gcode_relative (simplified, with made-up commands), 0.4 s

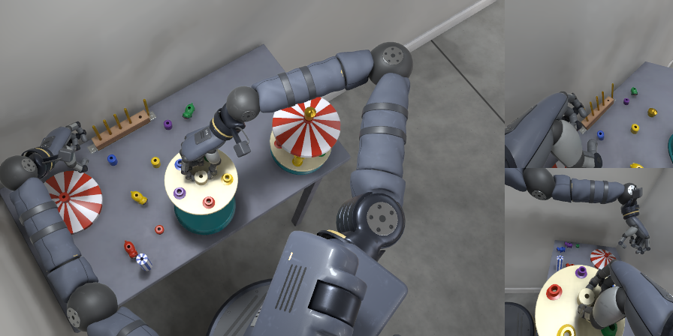R 426 -131 1028, -25 24 -94, 67 74 1, 13, tips 15 28 124, 15 66 125, 6 45 63, -10 43 56, -22 42 51. L 685 -13 988, -31 -33 -89, -73 68 0, 25, tips 16 -19 107, 17 -75 107, 6 -43 74, -10 -40 66, -21 -39 59. Base. Camera 104 154 2216, 19 -30 -94, -77 -63 4

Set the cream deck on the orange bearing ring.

T1 G91 G1 X0.2 Y-0.2 Z-8.9 A-0.5 B0.2 C0.0 S0.0
T2 G91 G1 X0.0 Y0.0 Z0.0 A0.0 B0.0 C0.0 S25.0
